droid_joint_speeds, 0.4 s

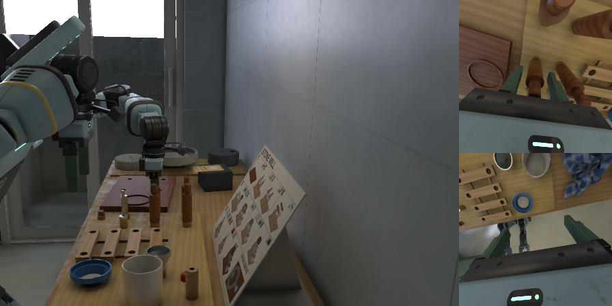R joints 142 67 -75 122 -63 114 -119, 371 -317 1078, -1 -1 -100, 1 -100 1, 110. L joints 131 28 -102 100 98 -82 69, 507 109 889, 0 1 -100, -2 -100 -1, 50. Torso joints 356. Base. Camera 560 -1230 1358, 13 96 -24, 99 -12 3

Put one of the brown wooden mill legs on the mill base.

[0.00, 0.00, 0.00, 0.00, 0.00, 0.00, 0.00, 0.00, -0.01, 0.01, 0.01, 0.01, 0.00, 0.01, 0.00, 0.98, 0.000, 0.000, 0.000, 0.000]
